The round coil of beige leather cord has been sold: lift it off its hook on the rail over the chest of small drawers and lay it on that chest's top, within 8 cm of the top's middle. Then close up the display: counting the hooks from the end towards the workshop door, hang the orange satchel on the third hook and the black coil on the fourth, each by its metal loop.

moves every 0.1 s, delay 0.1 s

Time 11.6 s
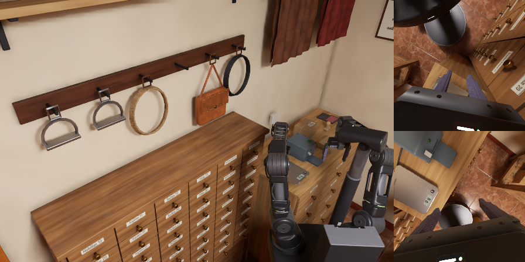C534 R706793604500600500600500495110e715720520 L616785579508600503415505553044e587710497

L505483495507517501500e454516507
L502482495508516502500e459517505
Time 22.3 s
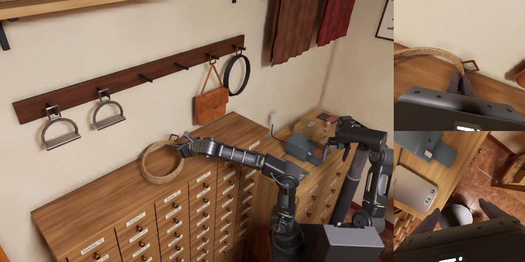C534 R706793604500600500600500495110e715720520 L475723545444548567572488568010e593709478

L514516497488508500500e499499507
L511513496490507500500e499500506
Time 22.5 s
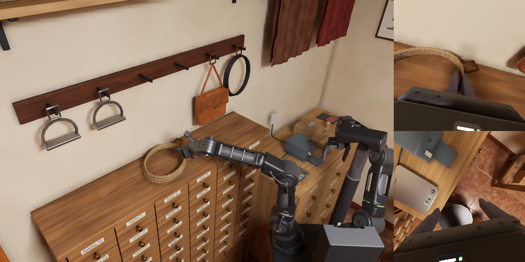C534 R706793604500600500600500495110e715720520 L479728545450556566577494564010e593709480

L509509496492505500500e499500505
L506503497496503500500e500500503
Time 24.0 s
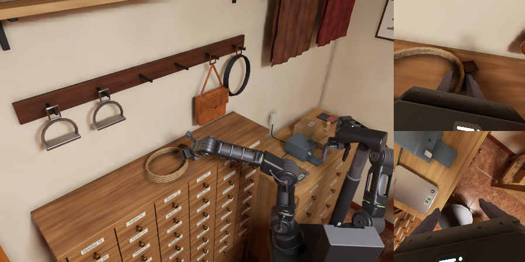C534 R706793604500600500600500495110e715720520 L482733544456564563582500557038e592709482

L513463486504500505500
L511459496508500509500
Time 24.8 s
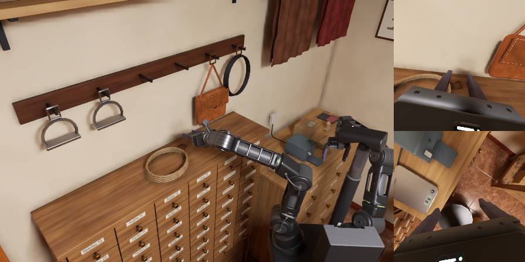C534 R706793604500600500600500495110e715720520 L492700547442530576580506559044e608710473

L521465522515500510500
L524465524516500509500
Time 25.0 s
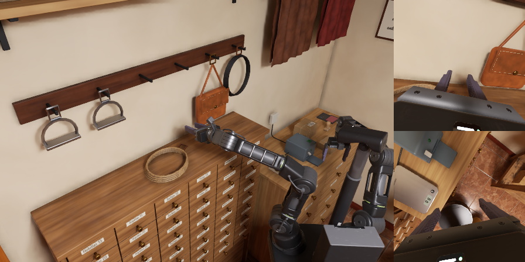C534 R706793604500600500600500495110e715720520 L494694551441520578580506559044e609710472

L527466526517501508500
L530468528517501507500
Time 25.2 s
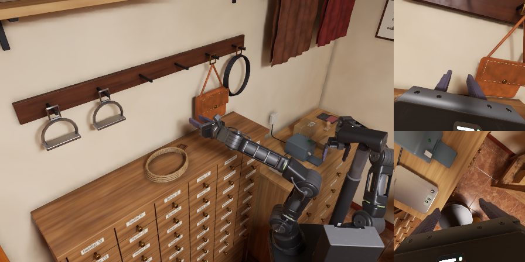C534 R706793604500600500600500495110e715720520 L499686557440506580580505560044e612711468

L533469529518501505500
L534472530518501504500
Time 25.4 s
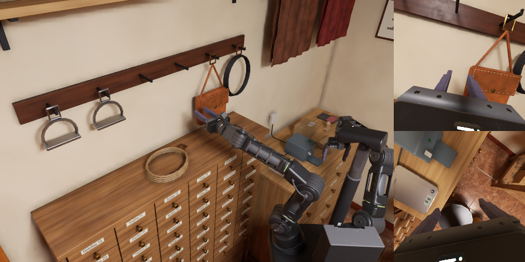C534 R706793604500600500600500495110e715720520 L506679563441493580580501560044e612713464

L535475530517500503500
L535478530517499501500e447507484
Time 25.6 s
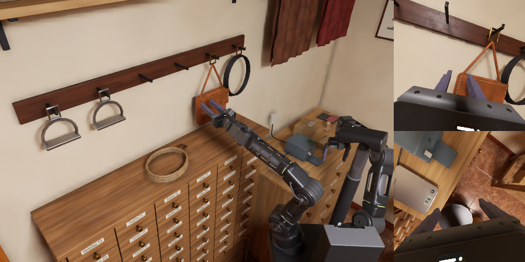C534 R707793604500600500600500495110e715720520 L513673570442480579581496559044e607714458

L537479530517499499500e457501504
L539480530518499498500
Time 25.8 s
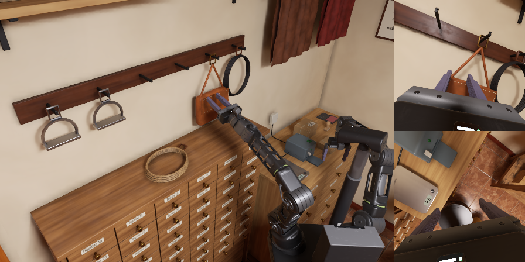C534 R706793604500600500600500495110e715720521 L521669577441471575580489559044e596716454

L536483527518497496500
L532486525517495495500
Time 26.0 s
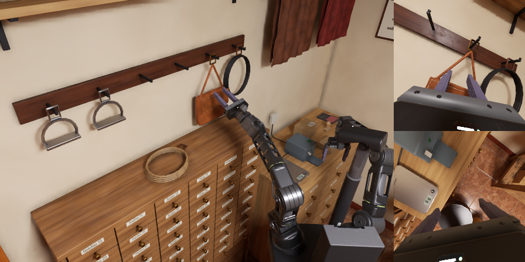C534 R706793604500600500600500495110e715720520 L529665584440462570580480557044e589715458

L524490519516493494500
L515493513514492493500
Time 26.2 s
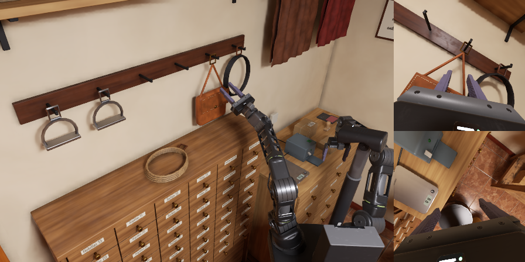C534 R706793604500600500600500495110e715720520 L537662590436456563577470557044e586713466

L505496505511491493500
L499498499508492495500
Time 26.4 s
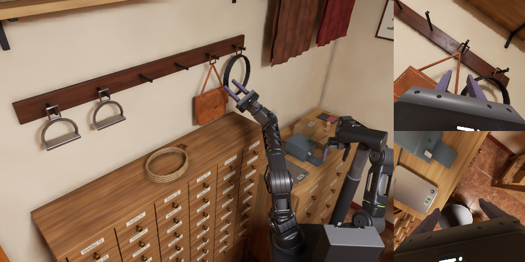C534 R706793605500600500600500495110e715720520 L540660594430454554571460557044e583711474

hold
L499499497502499500500
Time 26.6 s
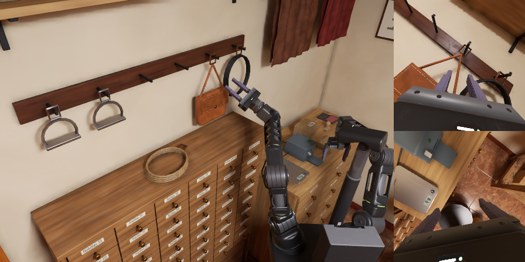C534 R706793605500600500600500495110e715719520 L540660594425454547566453559044e582711480

L499499497
hold
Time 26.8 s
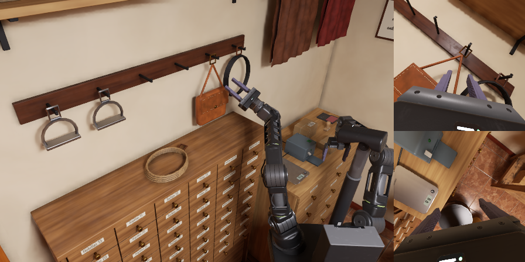C534 R706793604500600500600500495110e715719520 L540660594424453546565452559044e581711481

hold
hold
L490493505
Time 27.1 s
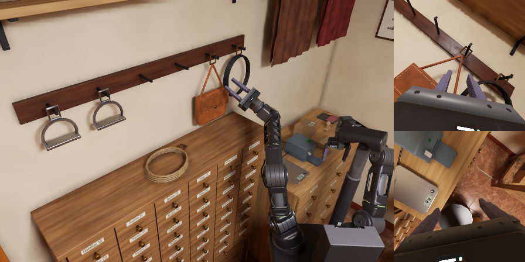C534 R706793604500600500600500495110e715720520 L540660594424453546565452559044e582711481

L479486511
L473483515499500499500
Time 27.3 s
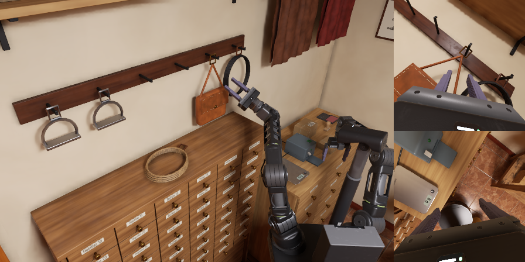C534 R706793604500600500600500495110e715720520 L538659595424453546565452559044e581711482

L474482515
L478484512
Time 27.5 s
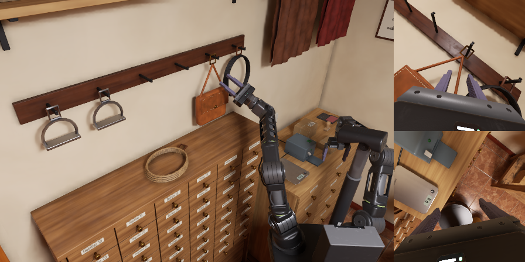C534 R706793605500600500600500495110e715720520 L532655599424454546565452559044e579711487

L482487509
L484489508
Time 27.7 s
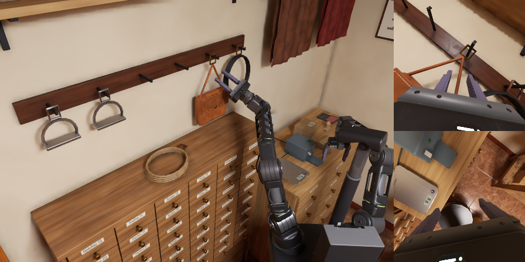C534 R706793605500600500600500495110e715720520 L527652602424454546565452559044e578712491

L486491507
L492494503
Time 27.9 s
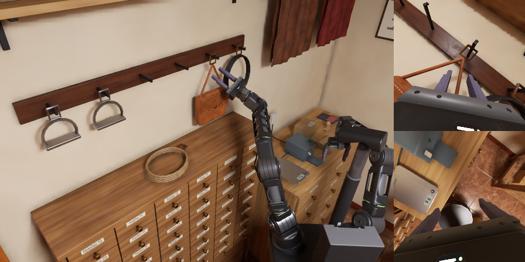C534 R706793604500600500600500495110e715719520 L523650604424454546565452559044e577712494

hold
L501498498
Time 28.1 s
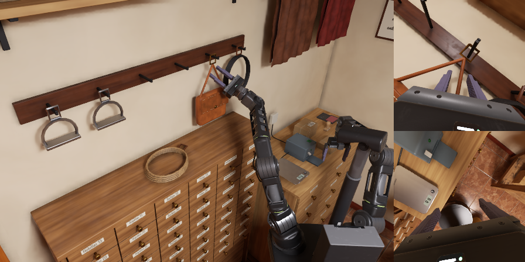C534 R706793605500600500600500495110e715719520 L521648605424454546565452559044e576713496

L501499498500500500460
L501499499500500500460
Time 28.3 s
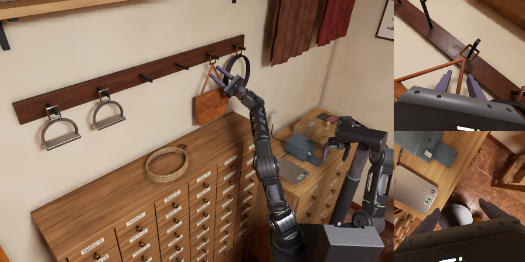C534 R706793604500600500600500495110e715719520 L521648605424454546565452559044e576713496

L501499499500500500460
hold
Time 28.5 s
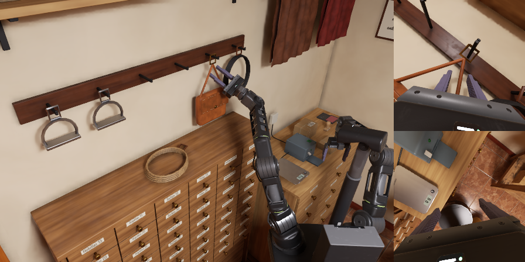C534 R706793604500600500600500495110e715719520 L521648605424454546565452559044e576713496

L501499498500500500460
hold
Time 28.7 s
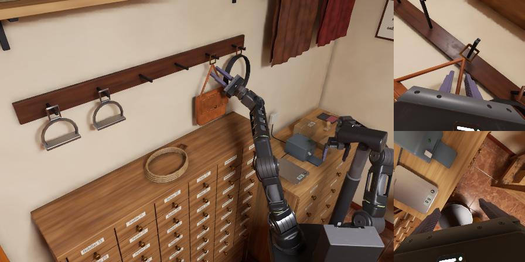C534 R706793604500600500600500495110e715720520 L521648605424454546565452559022e576713496

hold
hold
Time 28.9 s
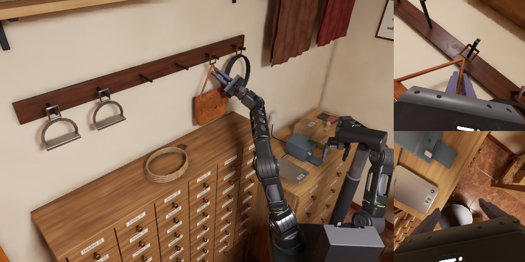C534 R706793604500600500600500495110e715720520 L521648605424454546565452559010e576713496

hold
hold
hold
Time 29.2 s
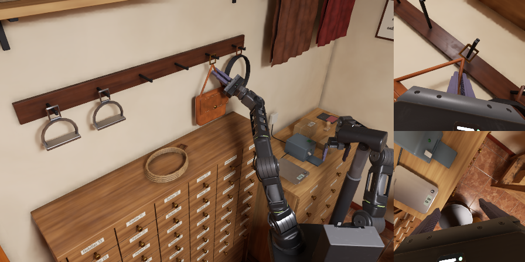C534 R706793604500600500600500495110e715719520 L521648605424454546565452559009e576713496

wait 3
L500492496
L500485493
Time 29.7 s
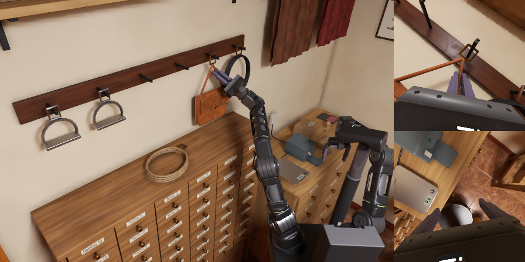C534 R706793604500600500600500495110e715719520 L521648605424454546565452559009e576713496

L505486489
L511492486
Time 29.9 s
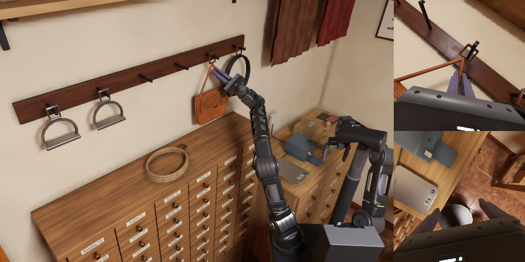C534 R706793605500600500600500495110e715720520 L521646605423455546564452559009e576713497

L518496480
L522498473
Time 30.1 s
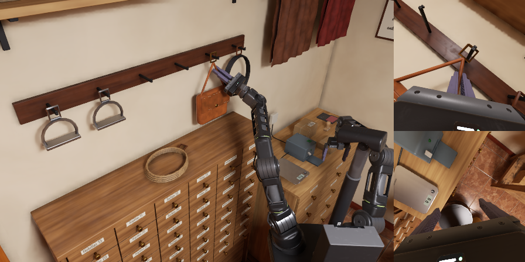C534 R706793604500600500600500495110e715719520 L524644601424455546564452559009e578712492

L520497463
L511497457
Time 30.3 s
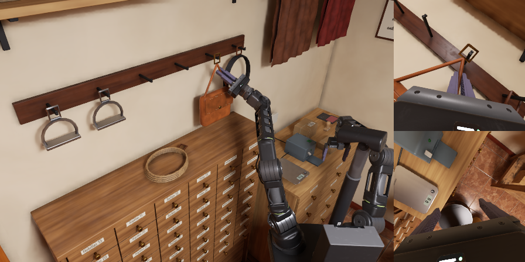C534 R706793604500600500600500495110e715719520 L529645595424455546564452559009e580711484

L490498456
L470498459500499501500
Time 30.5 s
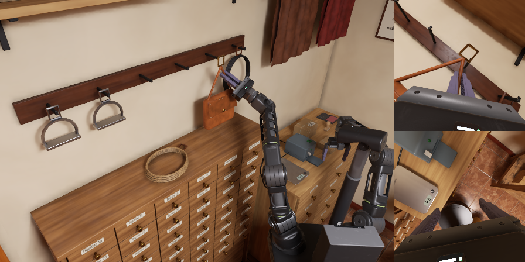C534 R706793604500600500600500495110e715719520 L531644587424455546565452559009e582711479

L459499462
L458499463
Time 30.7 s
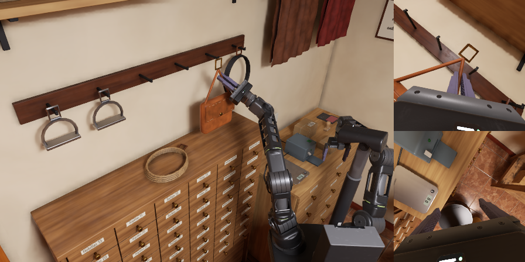C534 R706793604500600500600500495110e715720520 L524644578424454546565452559009e584712471

L459498462
L460498462
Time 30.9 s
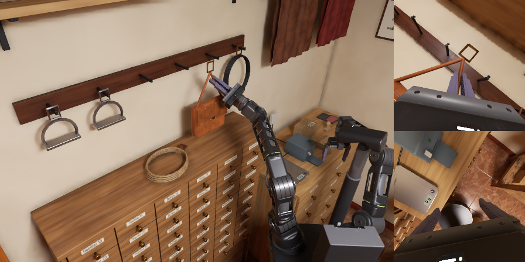C534 R706793605500600500600500495110e715720520 L515644571424454545565452559009e585713466

L460499462
L460499462
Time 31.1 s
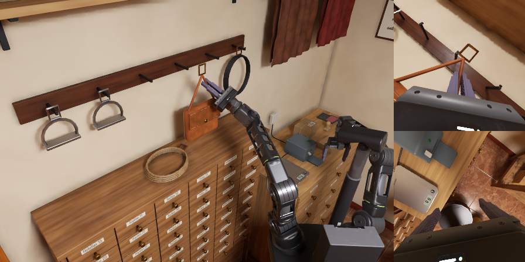C534 R706793604500600500600500495110e715720521 L506644562424454546565452559009e586714462

L460499462
L460498462
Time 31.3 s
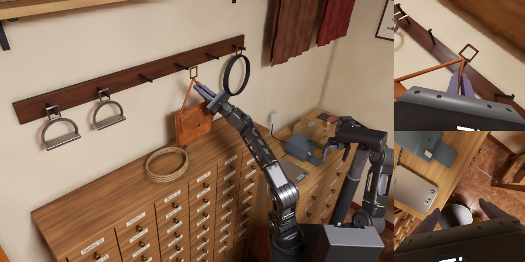C534 R706793604500600500600500495110e715720521 L494644552424454546565452559009e586716457

L459498463
L459498464499499500500
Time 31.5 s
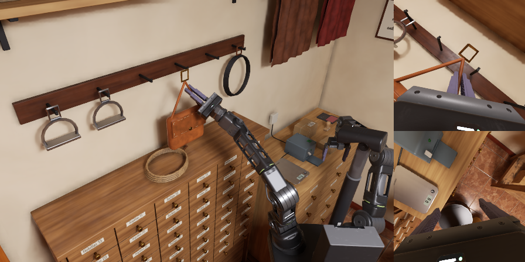C534 R706793604500600500600500495110e715720521 L485644544424454546565452559009e584717456

L459499469
L460499475
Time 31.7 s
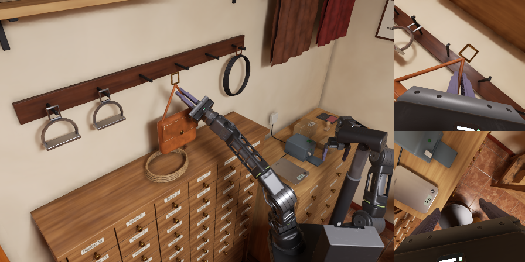C534 R706793604500600500600500495110e715720521 L478644539424454546565452560009e582717456

L464499482
L472499487
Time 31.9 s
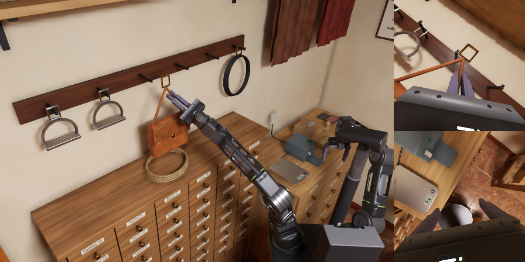C534 R706793604500600500600500495110e715720520 L469644533424454546565453560009e578718457

L486498493
L497498497
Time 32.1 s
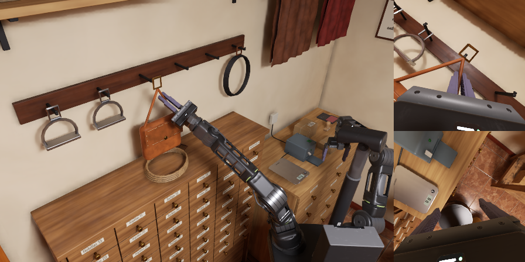C534 R706793604500600500600500495110e715720520 L461644530424454546564453560009e574719459

hold
hold
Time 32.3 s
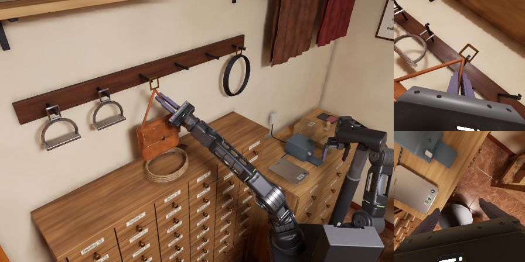C534 R706793604500600500600500495110e715720520 L461644529424454546564452560009e574719459

hold
hold
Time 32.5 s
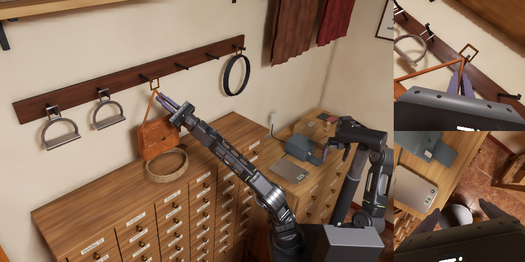C534 R706793604500600500600500495110e715720520 L461644530423455545564452560009e574719459

L502497499
L503497499
L503497499
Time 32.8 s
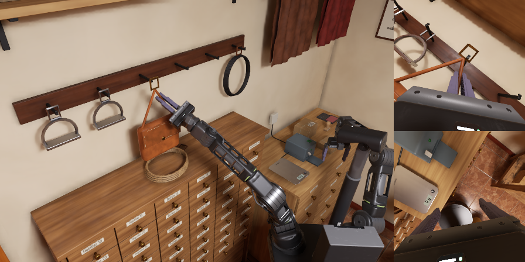C534 R706793604500600500600500495110e715720520 L461644530423455545564452560009e574719459

hold
hold
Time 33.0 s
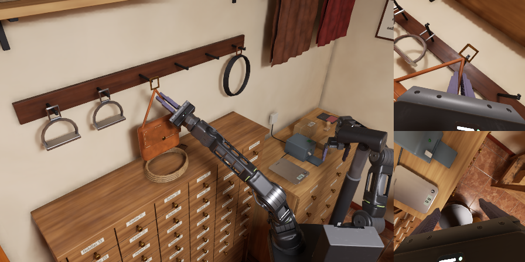C534 R706793604500600500600500495110e715720520 L461644530423455545564452560009e574719459

hold
L498497504
L493497510
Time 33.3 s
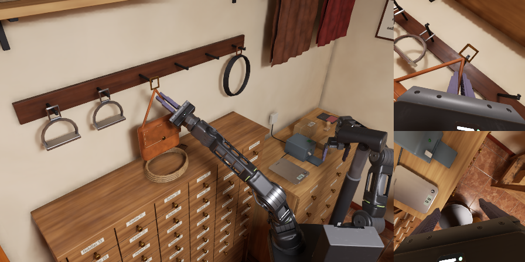C534 R706793604500600500600500495110e715720520 L461644530423455545564452560009e574718459

L488498515
L485499516
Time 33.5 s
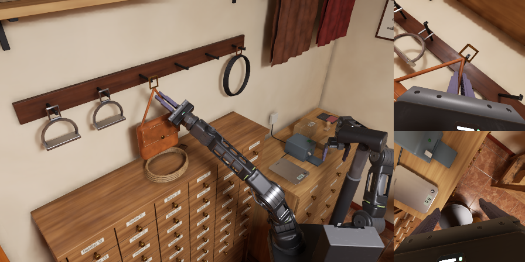C534 R706793604500600500600500495110e715720520 L458644533424454545564452560009e570718463

L486500516
L488502515
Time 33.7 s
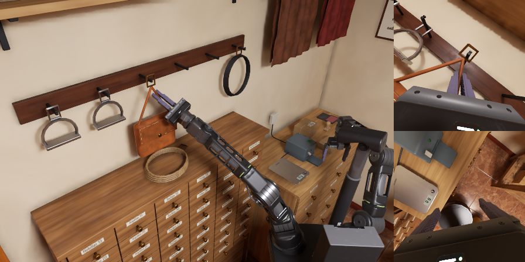C534 R706793604500600500600500495110e715720520 L455644536424454546564453560009e568719465

L492505510
L495507505
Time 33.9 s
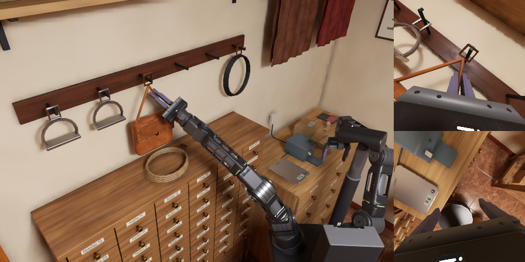C534 R706793605500600500600500495110e715720520 L452645540424454545564453560009e564720469

L498507501
L501505499
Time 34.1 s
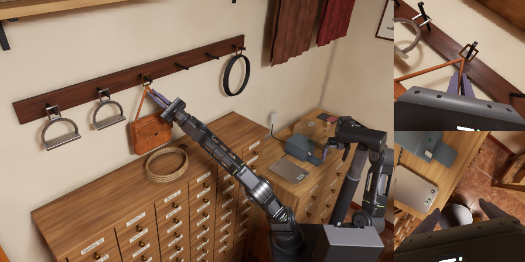C534 R706793604500600500600500495110e715720520 L450647541423454545564452560009e563721468

hold
L502500499
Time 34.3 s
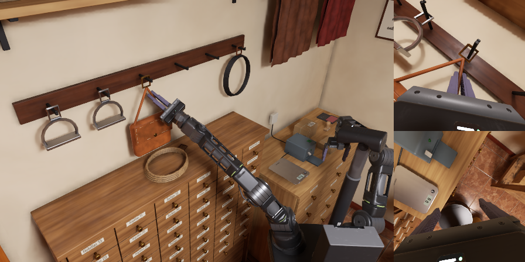C534 R706793604500600500600500495110e715720520 L450648541423454545564452560009e562721468

hold
hold
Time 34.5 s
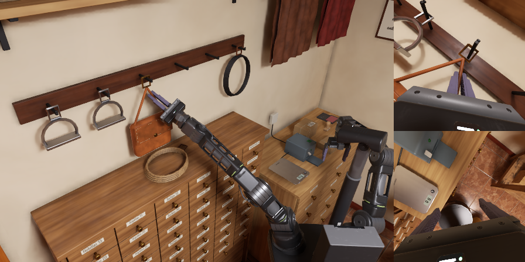C534 R706793604500600500600500495110e715720520 L450648541423454545564452560009e562721468

L503501499500500500523
hold
